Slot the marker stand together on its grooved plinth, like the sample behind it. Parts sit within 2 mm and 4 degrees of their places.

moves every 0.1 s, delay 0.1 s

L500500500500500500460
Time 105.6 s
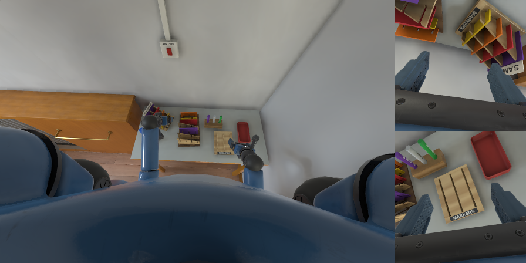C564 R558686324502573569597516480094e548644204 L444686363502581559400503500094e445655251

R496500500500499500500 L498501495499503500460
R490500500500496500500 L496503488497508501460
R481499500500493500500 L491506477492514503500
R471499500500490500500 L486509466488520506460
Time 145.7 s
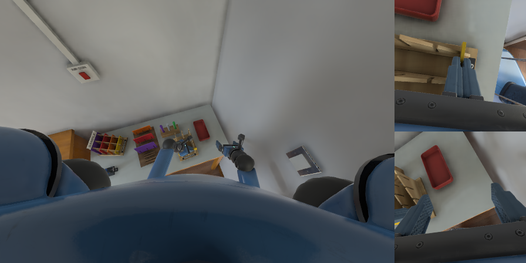C564 R539686323485573567599516504094e558644204 L489720323548586518535500406004e441653237

L499513499
L499511500
L499508499
L499506499
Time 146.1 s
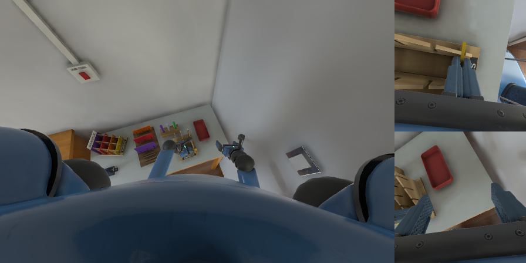C564 R539686323485573567599516504094e558644204 L488724323549585519535500406004e441653237

hold
hold
L499503499500501499510
L499501499500501499509
L499500499
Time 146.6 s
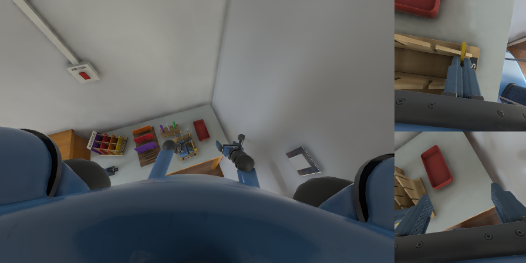C564 R539686323485573567599516504094e558644204 L488724323549585518535500406004e441653237

hold
hold
L499499500
L499490500
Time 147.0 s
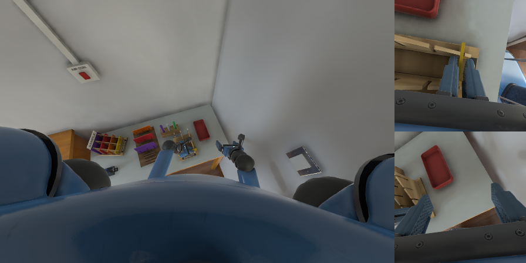C564 R539686323485573567599516504094e558644204 L489724323549585518534500406013e442653237

L498478501
L491465504
L481458509499499501509
L467465517499499502500
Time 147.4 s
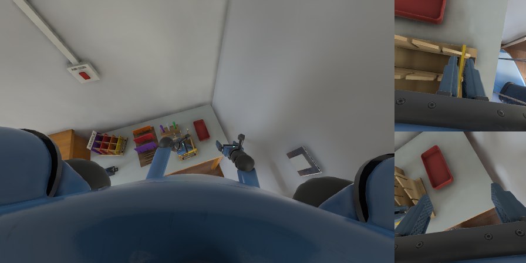C564 R539686323485573567599516504094e558644204 L486712324549585518535500406013e442653235

L454477524
L447484528499500502500
L446486528499499503500
L446487528
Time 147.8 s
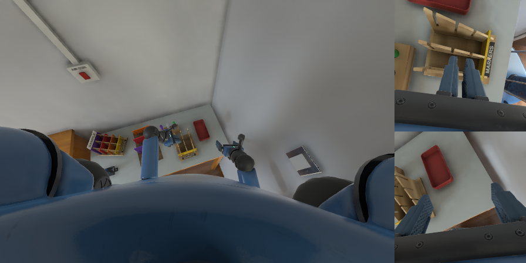C564 R539686323485573567599516504094e558644204 L465702334547586518536500407013e446654242

L446489527499499502500
L445490527499499503500
L445493528499499503500
L445499528499499503500
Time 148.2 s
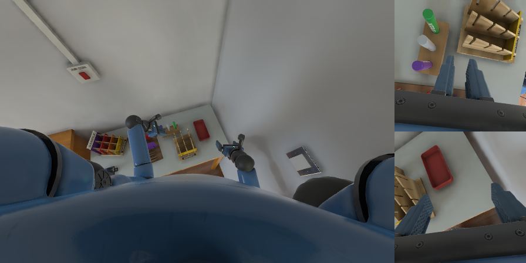C564 R539686323485573567599516504094e558644204 L442697346544588518537500407022e443654258

L445506528
L445511527499499502500
L447513526499499503500
L453512524499499503500
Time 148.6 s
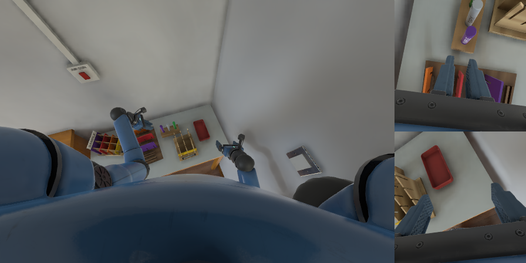C564 R539686323485573567599516504094e558644204 L418700357542589517538499408022e433651275

L460511520
L471508514500499502500
L482504509
L492502504
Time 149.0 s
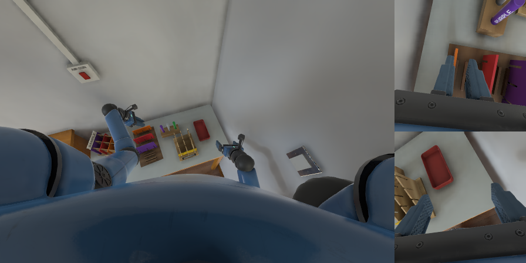C564 R539686323485573567599516504094e559644204 L402704365540590516539499408022e423644288

L498500501
hold
hold
hold
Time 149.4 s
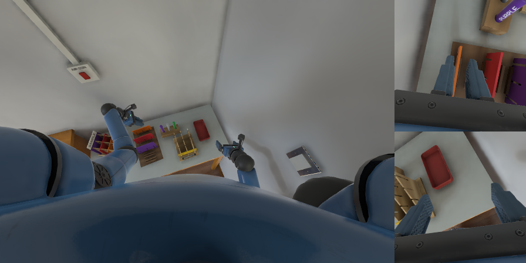C564 R539686323485573567599516504094e558644204 L401705366539591517539500408022e421643289

hold
L501510500
L501521500
L500529500
L500532500500500501500
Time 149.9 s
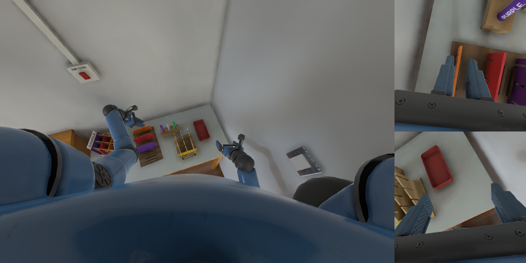C564 R539686323485573567599516504094e558644204 L401709366539590516539500408022e421643290

L500525499
L500515500
L500507500
hold
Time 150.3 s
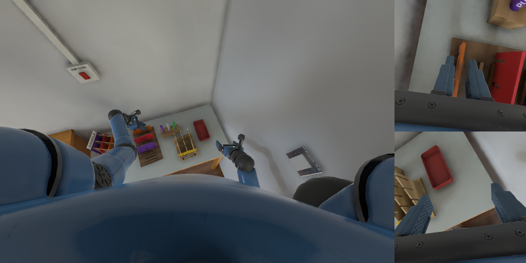C564 R539686323485573567599516504094e559644204 L401720366539591516539500408022e420641292

hold
L500500499500500500478
hold
L500500500
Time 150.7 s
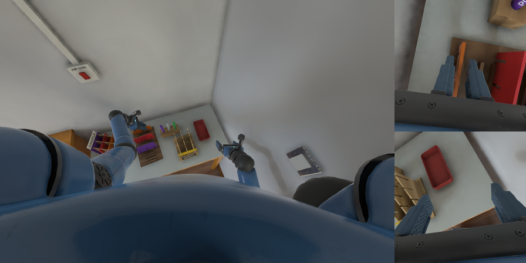C564 R539686323485573567599516504094e558644204 L401721366539591516539500408022e420641292

hold
hold
hold
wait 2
L500490500
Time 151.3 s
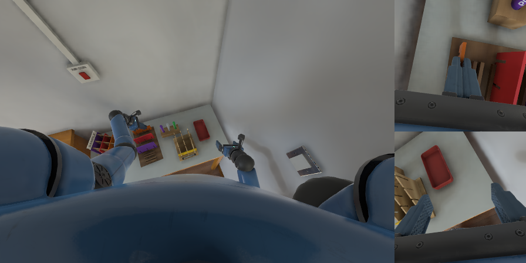C564 R539686323485573567599516504094e558644204 L401721366539591516539500408004e420641292

L501478500
L508465497
L515454494
L519449492
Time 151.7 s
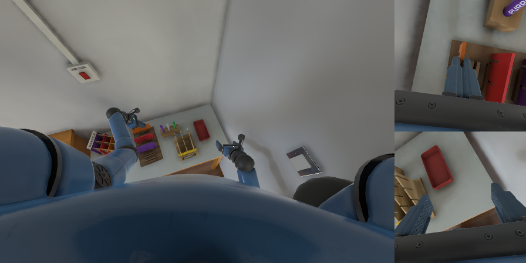C564 R539686323485573567599516504094e559644204 L403712365538591517540500408004e422644289

L522449491
L529457488500501499500
L537469485
L545483482499501499500
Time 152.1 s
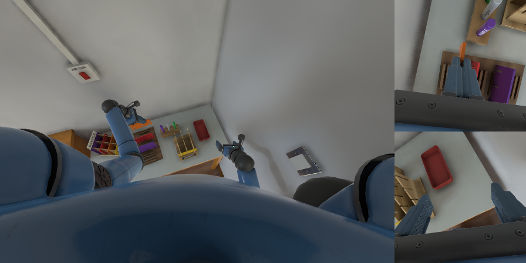C564 R539686323485573567599516504094e558644204 L412691361538591517539501408004e429648282

L551494479
L553500478500501499500
L553501478
L552502479500501500500
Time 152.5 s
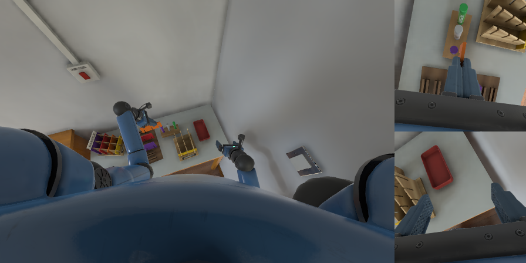C564 R539686323485573567599516504094e558644204 L434686353538591516538500408004e438652271

L552503479
L552504479500501499500
L551505479
L551508479500501499500
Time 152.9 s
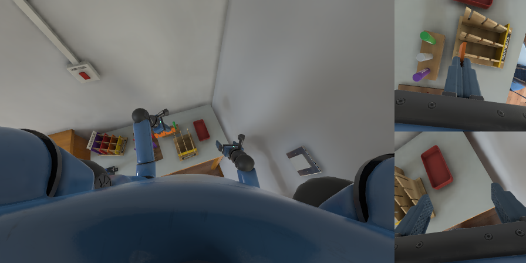C564 R539686323485573567599516504094e558644204 L457688343538591516537500407004e445654258

L550511480
L544514482500501499500
L536516485
L524514491
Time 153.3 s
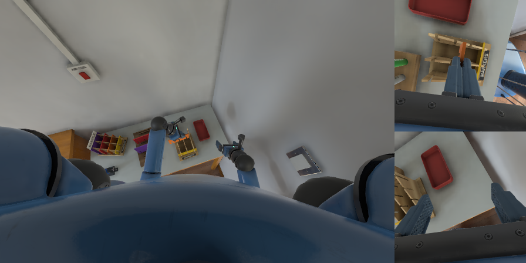C564 R539686323485573567599516504094e558644204 L478692335539591515536500407004e445655248

L513511495
L505506498
hold
hold
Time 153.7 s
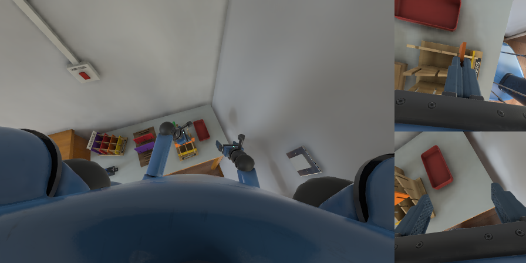C564 R539686323485573567599516504094e558644204 L485697332539591515536500407004e444654246

hold
L499510501500501500500
L499520501
L499518501
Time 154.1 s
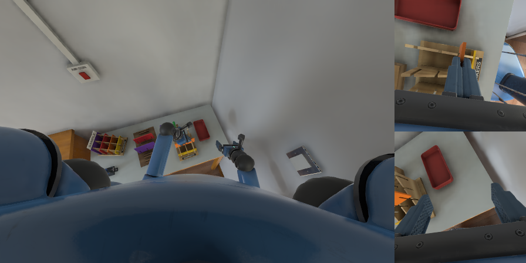C564 R539686323485573567599516504094e558644204 L485700332540591515535500406004e444654246

L499512500
L500512500
L500515499
L500511499
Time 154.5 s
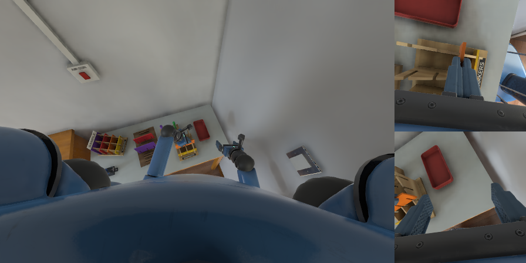C564 R539686323485573567599516504094e558644204 L485706332539591515535500406004e444654246

hold
L500501500
hold
L500501500
L500504500
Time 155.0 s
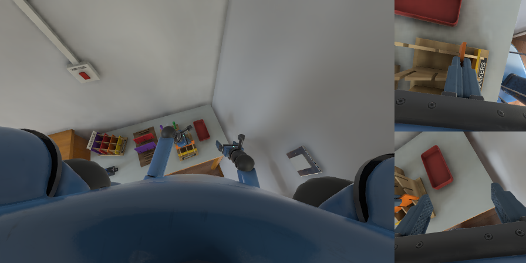C564 R539686323485573567599516504094e558644204 L485708332539591515535500406004e444654245

L501508500
L501512500
L500513500
L500509500
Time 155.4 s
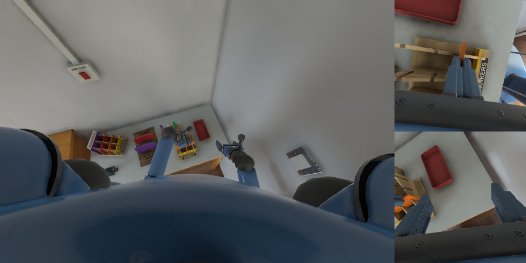C564 R539686323485573567599516504094e558644204 L485711332539591515535500406004e444654246

hold
L501506500499500501500
hold
L500501500
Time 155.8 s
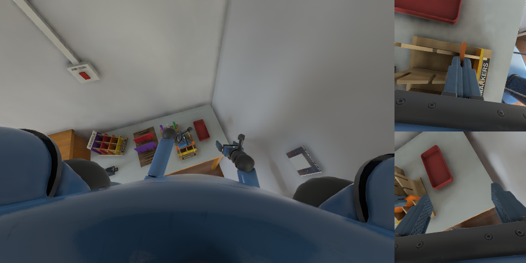C564 R539686323485573567599516504094e558644204 L485713332539591515535500406004e444654246

L500502500
L500509500
L500517500501500499500
L500517500
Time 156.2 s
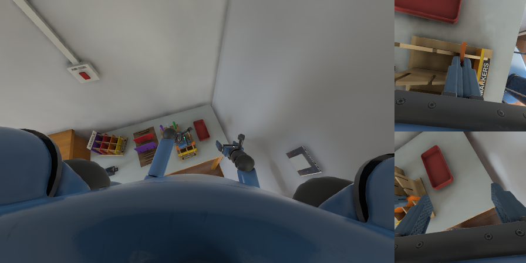C564 R539686323485573567599516504094e558644204 L485715332539591514535500406004e444654246

L501514500
L501509500
hold
hold
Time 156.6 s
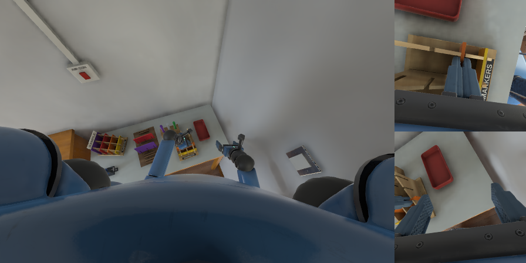C564 R539686323485573567599516504094e558644204 L485719333540590515535500406004e444654247

L500503500499500500510
L500501500499500500509
hold
hold
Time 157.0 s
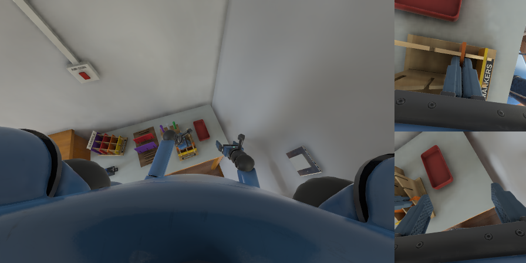C564 R539686323485573567599516504094e558644204 L485719332540590515535500406013e444654246

L501499500
L501497499
L500489500
L499479500
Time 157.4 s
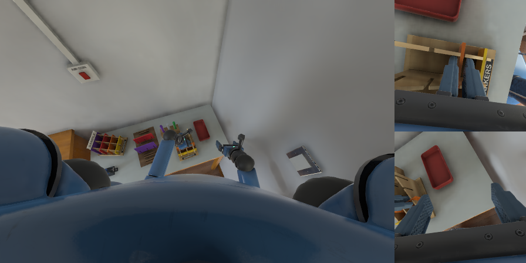C564 R539686323485573567599516504094e558644204 L485718332540590515535500406013e444654246

L497463501
L492453502500500500509
L474462505
L456478509
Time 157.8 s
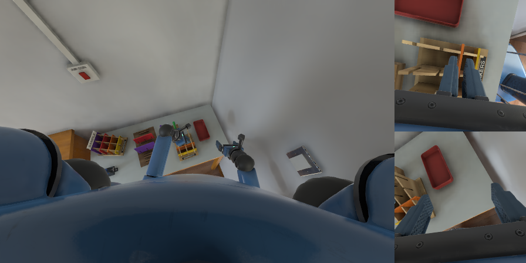C564 R539686323485573567599516504094e558644204 L482702333540590515535500406013e444654245

L446491512500499500500
L442499513
L442502512500499501500
L441502512
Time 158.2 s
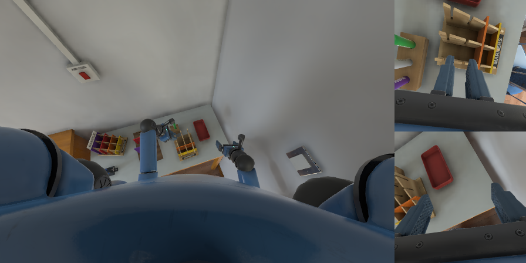C564 R539686323485573567599516504094e558644204 L458698338540590516536500407022e446655249

L441502512499499501500
L441502512499498501500
L442504512
L443507512500499501500
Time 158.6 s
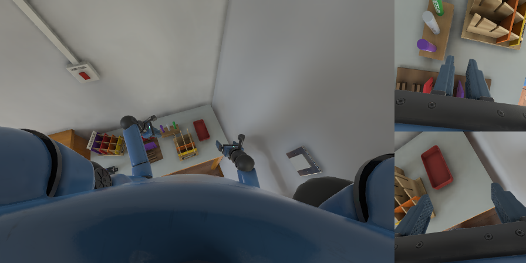C564 R539686323485573567599516504094e558644204 L433699343540590516538500407022e443654259

L448510511
L456512509500499501500
L469510506
L482506504
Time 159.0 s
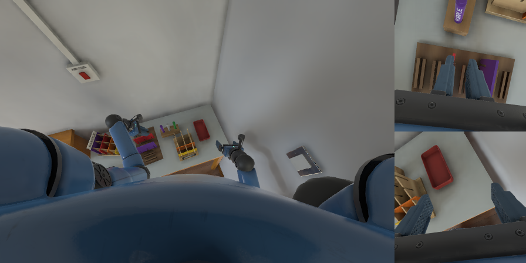C564 R539686323485573567599516504094e559644204 L412703347539591516539500408022e434652270

L492503502
L498501500
hold
hold
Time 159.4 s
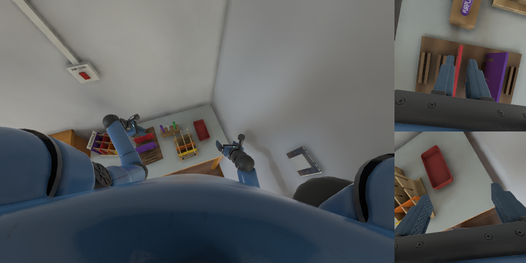C564 R539686323485573567599516504094e558644204 L409704347539591516539500408022e432651272

L500507500
L500515499
L500520499
L500522500
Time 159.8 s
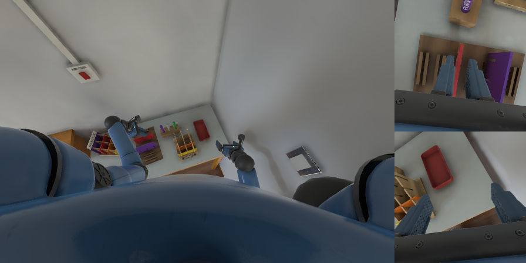C564 R539686323485573567599516504094e558644204 L409709347539591516539500408022e432651272

L500518500
L500511500
hold
L500501500
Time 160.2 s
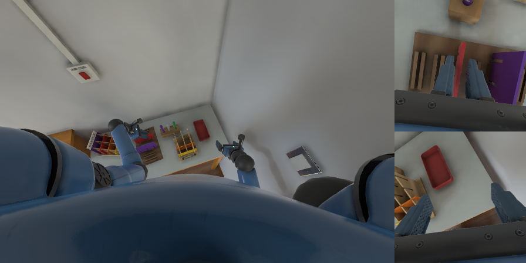C564 R539686323485573567599516504094e558644204 L409716347539591516539500408022e431651273

L500500500500500500478
hold
hold
hold
hold
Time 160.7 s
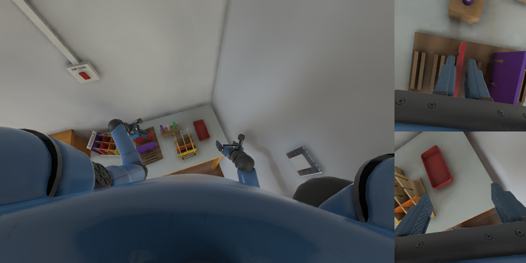C564 R539686323485573567599516504094e558644204 L409716347539591516539500408012e431651273

hold
hold
hold
L500490500
L501479500
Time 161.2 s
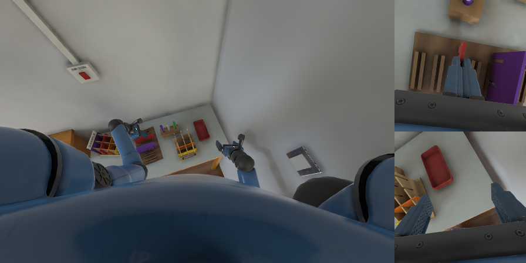C564 R539686323485573567599516504094e558644204 L409715347539591516539500408004e431651273

L504465499501500500500
L508453499502500500500
L509447499502500500500
L512448499502500500500
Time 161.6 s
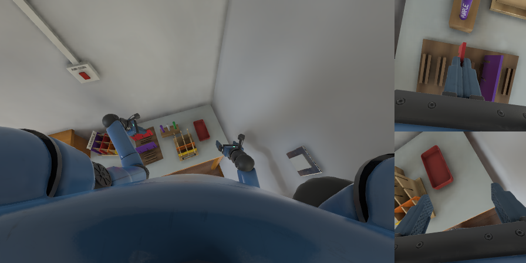C564 R539686323485573567599516504094e559644204 L411698347538591518539502408004e433652270

L524458499505501501500
L537470499507501501500
L548484498507501500500
L554495497506501499500
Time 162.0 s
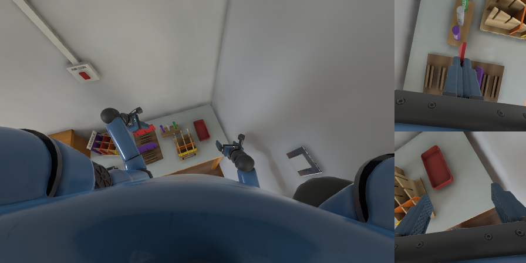C564 R539686323485573567599516504094e559644204 L424682347536590525539510408004e438653266

L555500496503501498500
L555501495501502498500
L555501495500502497500
L555501496499501497500
